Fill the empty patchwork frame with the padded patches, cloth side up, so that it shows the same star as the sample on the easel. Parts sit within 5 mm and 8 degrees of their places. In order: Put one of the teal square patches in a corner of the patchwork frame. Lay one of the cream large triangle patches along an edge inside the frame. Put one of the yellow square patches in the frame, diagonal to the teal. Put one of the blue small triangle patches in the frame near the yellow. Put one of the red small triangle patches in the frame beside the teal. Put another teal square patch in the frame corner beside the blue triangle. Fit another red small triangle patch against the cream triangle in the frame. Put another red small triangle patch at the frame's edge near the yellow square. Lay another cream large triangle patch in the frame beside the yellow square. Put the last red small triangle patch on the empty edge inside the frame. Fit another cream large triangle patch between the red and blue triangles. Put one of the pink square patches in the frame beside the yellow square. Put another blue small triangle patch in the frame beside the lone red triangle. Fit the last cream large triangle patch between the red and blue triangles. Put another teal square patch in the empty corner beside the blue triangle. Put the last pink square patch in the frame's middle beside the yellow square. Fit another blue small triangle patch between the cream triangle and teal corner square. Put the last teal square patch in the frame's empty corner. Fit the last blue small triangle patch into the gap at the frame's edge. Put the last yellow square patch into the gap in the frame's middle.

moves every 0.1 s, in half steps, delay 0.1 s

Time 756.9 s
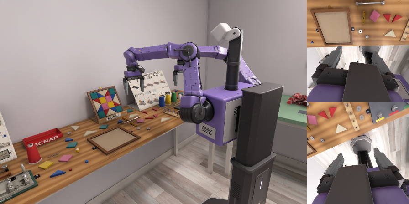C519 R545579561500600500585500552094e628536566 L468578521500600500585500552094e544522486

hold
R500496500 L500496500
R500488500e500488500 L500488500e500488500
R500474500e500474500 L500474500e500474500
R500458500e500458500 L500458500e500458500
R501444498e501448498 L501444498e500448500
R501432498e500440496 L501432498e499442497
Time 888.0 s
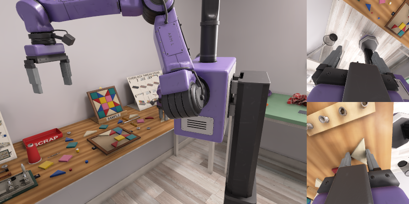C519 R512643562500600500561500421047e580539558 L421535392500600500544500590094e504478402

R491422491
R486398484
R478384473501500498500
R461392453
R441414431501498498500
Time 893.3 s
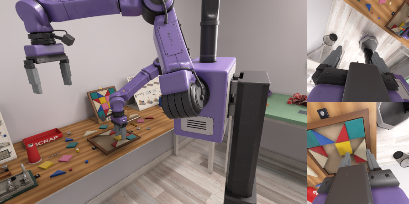C519 R448633488500600500569500427048e513539525 L421535392500600500544500590094e504478402

R556440622500528500500
R557442624500532500500
R557446624500534500500
R560456628501538498500
R561468631501540498500
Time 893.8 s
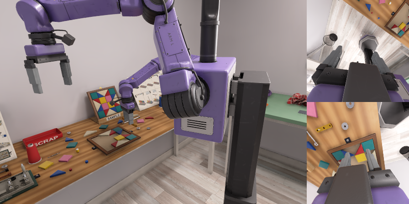C519 R458621511499600500555501416048e528530541 L421535392500600500544500590094e504478402

R561480633501542498500
R562492636500540500500
R562496636500540500500
R562500636500540500500
R563500634501538498500
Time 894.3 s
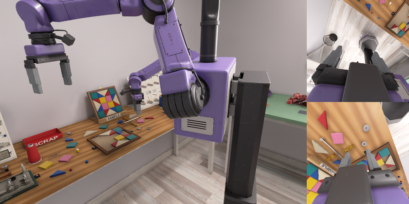C519 R470617537499600500530500405048e546528551 L421535392500600500544500590094e504478402

R561502633501536498500
R561508631501532498500
R557522624500526500500
R546544598500518500500
R532562568
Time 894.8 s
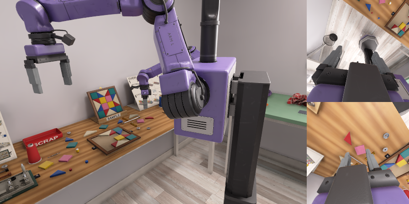C519 R482618563500600500507500400048e559530556 L421535392500600500544500590094e504478402

R518566539
R509556523
R503536511
hold
hold
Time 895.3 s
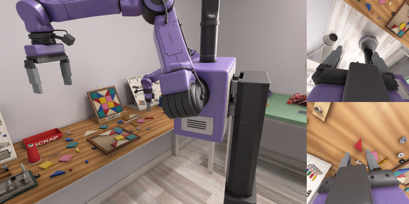C519 R486629572500600500503500400048e559535557 L421535392500600500544500590094e504478402

hold
hold
hold
R498530499500508500500
R498560499501514498500
R500576500
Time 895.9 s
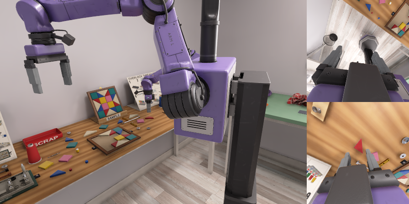C519 R486631572500600500501500400048e559536557 L421535392500600500544500590094e504478402

R500570500
R500550500
R500532500
R501518498
R501508498499500502500
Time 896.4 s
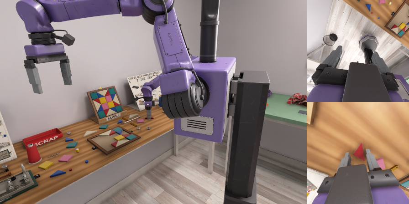C519 R486642572501600500497500400048e554541556 L421535392500600500544500590094e504478402

hold
R500500500500500500480
hold
hold
hold
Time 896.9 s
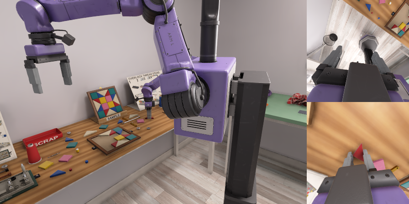C519 R486643572500600500497500400033e554542556 L421535392500600500544500590094e504478402

hold
R500500500500500500493
R500500500500500500504
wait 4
R500486500
R499470497499500502500
R497444494
R495424488
R489398483
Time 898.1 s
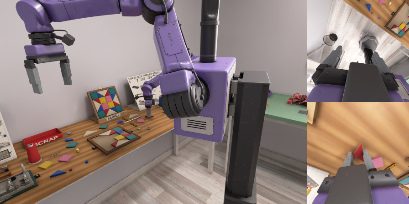C519 R486638572500600500497500400033e556540557 L421535392500600500544500590094e504478402

R483384473498496499500
R467390451498488499500
R453412426499480497500
R435444403501470498500
R425470389500464500500
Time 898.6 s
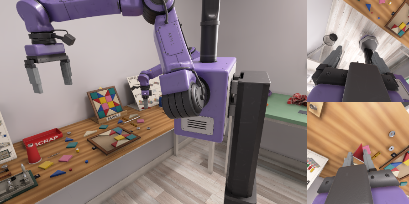C519 R480619564500600500503500400033e558531556 L421535392500600500544500590094e504478402

R420486382500460500500
R421494380500460500500
R427496390499466502500
R439498405499474502500
R457498435
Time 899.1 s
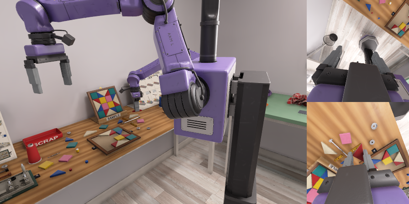C519 R466616543500600500526500403033e543528550 L421535392500600500544500590094e504478402

hold
R491500486
hold
hold
hold
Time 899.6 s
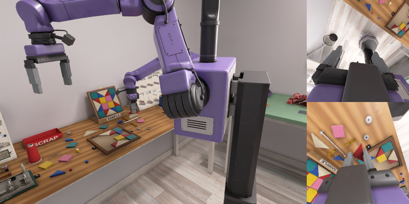C519 R461616535499600500532500405033e538528548 L421535392500600500544500590094e504478402

B500500501
B502500511
B506500529
R498500499 L499500497 B510500548
R494500495 B512501560
L495504493 B512501561
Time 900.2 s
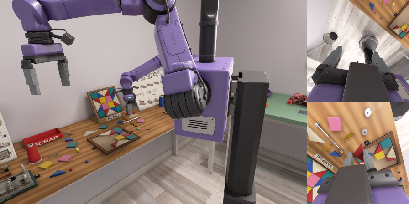C519 R453616530499600499538500408033e528528547 L422534385500600500539500592094e504478399

B510501550
R503498499 B507500531
R506498505 L507496504
R507500508 L506494510
hold
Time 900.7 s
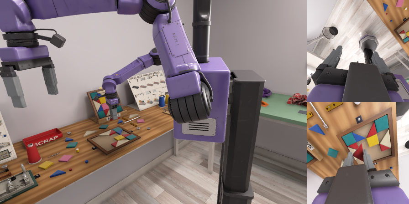C519 R434616513500600500551500414033e507528542 L424535365500600501525499597094e504478393

hold
L496502498
hold
hold
hold
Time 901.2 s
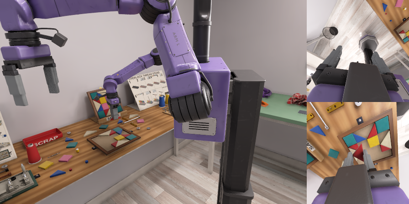C519 R435616515500600500551500414033e507528542 L424535366500600500525500597094e504478393

hold
hold
hold
R488510485500508500500
R474520468501516498500
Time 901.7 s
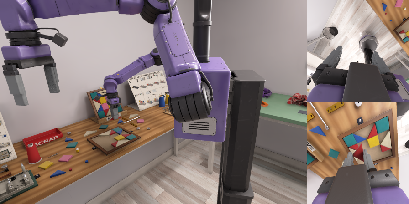C519 R435616515500600500551500414033e508528542 L424535367500600500526500597094e504478393

R456536450501532498500
R441546436500546500500
R432554426500560500500
R430556423501564503500
R436552428501558503500
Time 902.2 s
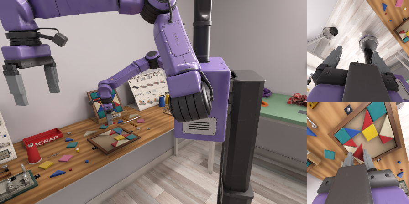C519 R427622506501600500531500405033e498534534 L424535367500600500526500597094e504478393

R445544437501548503500
R459534454499534502500
R470524466499520502500
R482514479
R490508488
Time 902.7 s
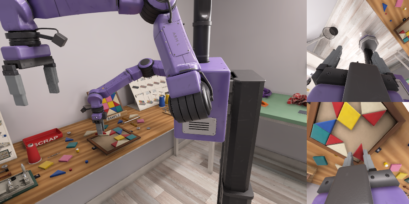C519 R416631495500600500500500400033e489543520 L424535367500600500526500597094e504478393

R496504495500502500500
hold
hold
R500500500
hold
hold
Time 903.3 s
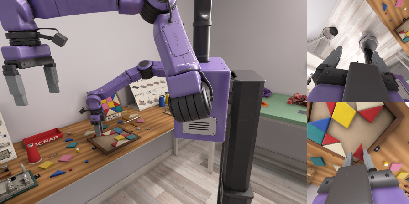C519 R415632493500600500498500400033e488544518 L424535367500600500526500597094e504478393

R502518501
R504534502
R504542500
R502538501
R500532500
R500526500
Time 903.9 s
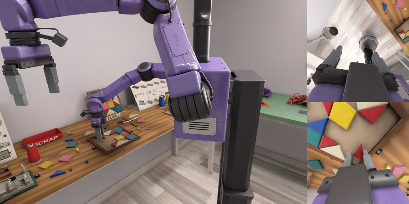C519 R415637494500600500498500400033e488547518 L424535367500600500526500597094e504478393

R501522498
R500518500
hold
hold
hold
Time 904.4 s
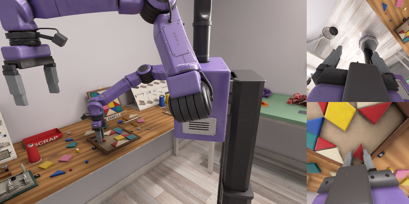C519 R415641493500600500498500400033e488550516 L424535367500600500526500597094e504478393

hold
R500500500500500500510
R500500500500500500504
hold
hold
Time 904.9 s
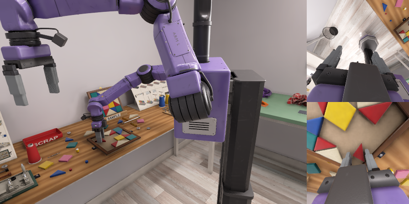C519 R415642494500600500499500400043e488550516 L424535367500600500526500597094e504478393

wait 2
R500490500
R503478504
R505456516
R514440534502498501525
R525434565502490501500
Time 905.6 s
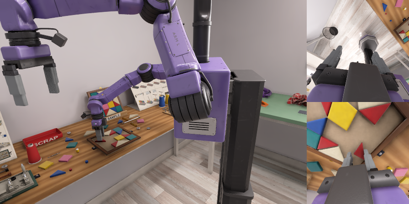C519 R416639494500600500498500400037e488548518 L424535367500600500526500597094e504478393

R539438595500482500500
R548446615500474500500
R553452627498470499500
R554456630498464499500
R556458631499462497500
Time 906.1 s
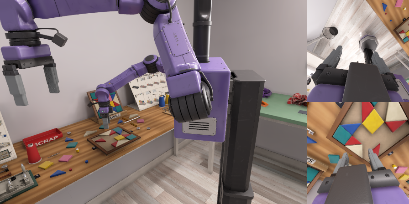C519 R423627514499600500512500401062e496538532 L424535367500600500526500597094e504478393

R554458630501458498500
R553458631501458498500
R555462632500456500500
R554468634500456500500
R556480635500456500500
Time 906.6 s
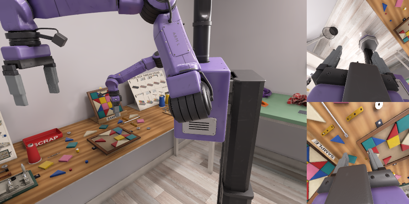C519 R434619539499600500539500408062e510533546 L424535367500600500526500597094e504478393

R556488635501456498500
R557494638501458498500
R555500637501460498500
R554508634501464498500
R552520626500470500500
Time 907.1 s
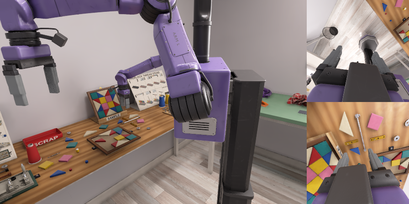C519 R445617566500600500564500423062e522533554 L424535367500600500526500597094e504478393

R540542600500480500500
R529562569
R517566541
R509558523502498501500
R503536511
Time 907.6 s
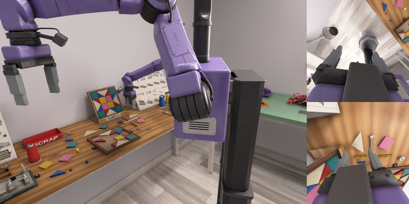C519 R451626582500600499572500431062e525539555 L424535367500600500526500597094e504478393

hold
hold
hold
hold
R499532502
R499560502501502498500
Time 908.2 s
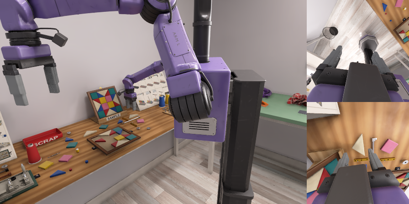C519 R452629583499600500572501431062e524541555 L424535367500600500526500597094e504478393

R499578502
R497572501
R498552499
R500534500
hold
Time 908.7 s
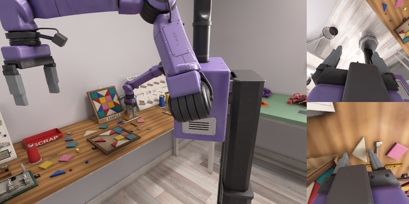C519 R451641584500600500572500430062e519547553 L424535367500600500526500597094e504478393

hold
hold
R500502500500500500481
hold
hold
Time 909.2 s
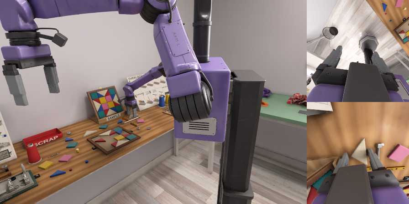C519 R451643584500600501572500430062e519549553 L424535367500600500526500597094e504478393

hold
hold
R501500498500500500492
hold
hold
R500500500500500500504
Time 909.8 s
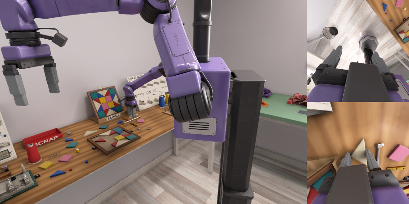C519 R452643584500600500572500430047e519549553 L424535367500600500526500597094e504478393

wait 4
R500486500
R500470500497500501500
R500444496
R499420488
R500394478500496500500
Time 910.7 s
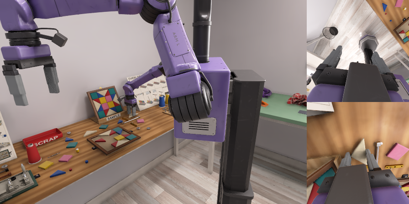C519 R451640584500600500572500430047e520547553 L424535367500600500526500597094e504478393

R499378463500490500500
R497390436500472500500
R495416405499452497500
R492450381499432497500
R492474372499420497500
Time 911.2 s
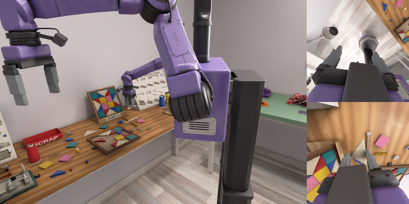C519 R451620575499600500579501439047e528535556 L424535367500600500526500597094e504478393

R491490369500412500500
R492496372500408500500
R493498375499408502500
R492500376497408501500
R492506376498408499500
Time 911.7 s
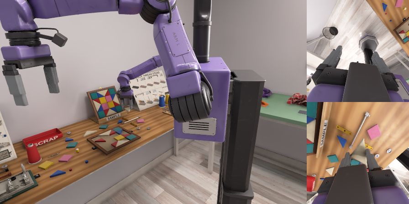C519 R449616550500600500600500492047e527531555 L424535367500600500526500597094e504478393

R493514375498408499500
R493536375500414500500
R492556376500420500500
R492566390500434500500
R493564404497448501500
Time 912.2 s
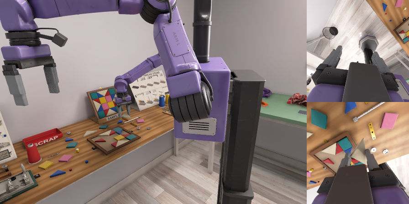C519 R447621526500600500587500550047e519530551 L424535367500600500526500597094e504478393

R495552427497468501500
R498540447497482501500
R499524468
R500512482
hold
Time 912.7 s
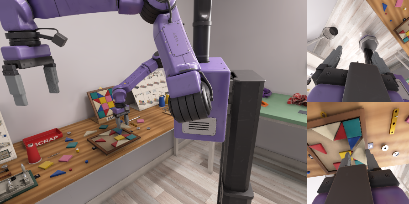C519 R447631512500600499572500569047e510533546 L424535367500600500526500597094e504478393

hold
hold
hold
R503520499502500501500
R504538500
R504548500
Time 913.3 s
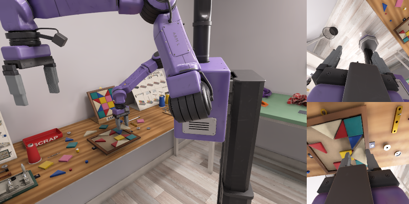C519 R446632511500600499572501569047e510534546 L424535367500600500526500597094e504478393

R502542501
R500530500
R501522498
R501514498
R501510498
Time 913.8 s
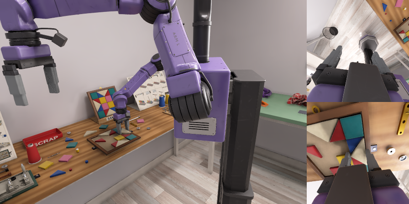C519 R447639511500600500572500569047e508537545 L424535367500600500526500597094e504478393

hold
hold
hold
R500502500
R500500500501500498510
R500500500501500498504
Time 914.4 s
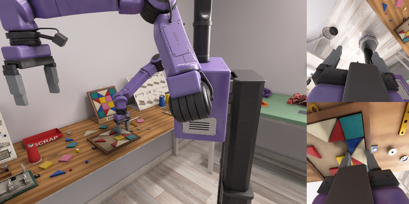C519 R447640511500600500572500569047e508538545 L424535367500600500526500597094e504478393

hold
hold
hold
hold
R500488500499500502500
R501476503
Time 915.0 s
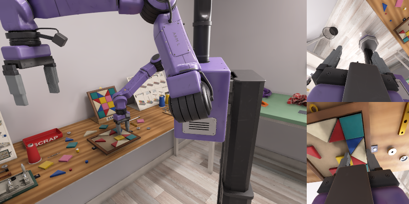C519 R447640511500600500572500569051e507538544 L424535367500600500526500597094e504478393

R506456510
R513438523500504500512
R521420542500510500500
R530410563500518500500
R539410581500528500500
